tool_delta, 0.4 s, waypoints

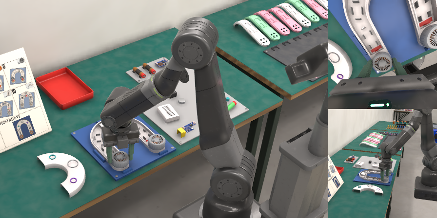R -70 1221 1270, 0 100 0, 97 0 25, 57. Base. Camera 1259, 4 62 78, 100 -6 0

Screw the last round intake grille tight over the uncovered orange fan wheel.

R500501501500500574495 B500500500
